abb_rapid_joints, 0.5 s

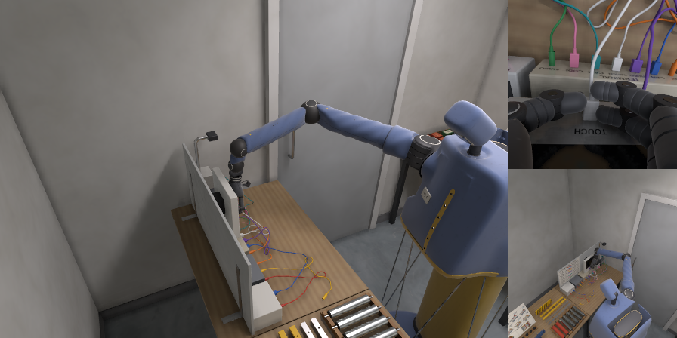R joints 99 50 -109 79 -70 11 13, 897 -467 162, 11 12 -99, -29 95 8, 6, tips 0 -18 159, 15 7 161, -15 15 161. Torso joints 736. Base. Camera 1004 971 1389, -12 -82 -56, -99 17 -3
MoveAbsJ [99.2,50.3,-108.8,78.7,-70.5,10.6,13.1], vmax, fine, tool0;
g_MoveTo 6.5;
Set_thumb [0.0,-17.9,159.5];
Set_index [15.2,7.1,161.0];
Set_middle [-15.2,15.2,160.8];
Set_torso [735.8];
Set_base [0.0,0.0,0.0];

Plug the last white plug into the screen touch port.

MoveAbsJ [99.2,50.4,-108.8,78.8,-70.5,10.6,13.0], vmax, fine, tool0;
g_MoveTo 26.3;
Set_thumb [0.0,-24.5,159.7];
Set_index [15.2,23.4,159.8];
Set_middle [-15.2,22.7,160.2];
